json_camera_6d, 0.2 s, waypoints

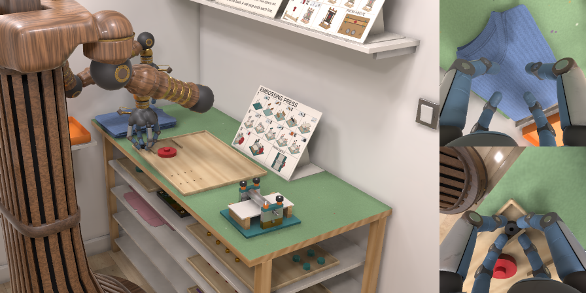R -336 -8 2516, -1 91 40, 86 -20 46, 36, tips 0 -28 178, 24 -1 177, 0 28 179, -28 0 178. L -348 -237 2756, -1 92 40, 63 32 -71, 70, tips 0 45 179, 45 0 179, 0 -45 179, -45 0 179. Base. Camera 1030, 1 -92 -40
{"right": {"position": [-0.336, -0.008, 2.516], "rotation": [-0.503, -0.354, 0.788, 0.864, -0.195, 0.464], "gripper": 0.036, "thumb": [0.000, -0.028, 0.178], "index": [0.024, -0.001, 0.177], "middle": [0.000, 0.028, 0.179], "ring": [-0.028, 0.000, 0.178]}, "left": {"position": [-0.348, -0.237, 2.756], "rotation": [0.779, -0.245, 0.577, 0.627, 0.320, -0.711], "gripper": 0.070, "thumb": [0.000, 0.045, 0.179], "index": [0.045, 0.000, 0.179], "middle": [0.000, -0.045, 0.179], "ring": [-0.045, 0.000, 0.179]}, "base": [0.000, 0.000, 0.000]}

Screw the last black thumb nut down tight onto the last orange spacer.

{"right": {"position": [-0.336, -0.004, 2.517], "rotation": [-0.503, -0.351, 0.790, 0.864, -0.194, 0.464], "gripper": 0.037, "thumb": [0.000, -0.029, 0.179], "index": [0.030, 0.000, 0.180], "middle": [0.000, 0.028, 0.179], "ring": [-0.028, 0.001, 0.179]}, "left": {"position": [-0.349, -0.237, 2.757], "rotation": [0.779, -0.245, 0.577, 0.627, 0.320, -0.710], "gripper": 0.070, "thumb": [0.000, 0.045, 0.179], "index": [0.045, 0.000, 0.179], "middle": [0.000, -0.045, 0.179], "ring": [-0.045, 0.000, 0.179]}, "base": [0.000, 0.000, 0.000]}
